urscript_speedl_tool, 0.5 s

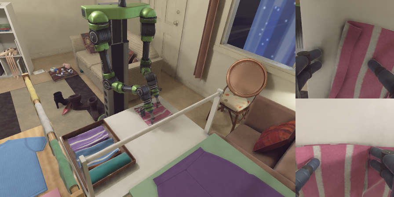R 45 984 1067, -1 100 1, -65 -1 76, 87, tips 0 -53 145, 12 51 147, -12 51 147. L 97 986 1268, 0 100 1, 61 1 -79, 79, tips 0 49 145, 12 -47 147, -12 -47 147. Base. Camera 1004, 3 59 80, 100 -5 0

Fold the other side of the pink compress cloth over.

speedl(in_tool([0.000, 0.002, -0.031, -0.04, -0.01, 0.00]), a=5) # right
rq_move(69) # right
set_thumb([0.000, 0.000, 0.000]) # right
set_index([0.000, 0.000, 0.000]) # right
set_middle([0.000, 0.000, 0.000]) # right
speedl(in_tool([0.001, -0.003, -0.030, 0.05, 0.00, 0.01]), a=5) # left
rq_move(86) # left
set_thumb([0.000, -0.002, 0.000]) # left
set_index([0.000, -0.003, 0.000]) # left
set_middle([0.000, -0.003, 0.000]) # left
set_base([0.000, 0.000, 0.000])
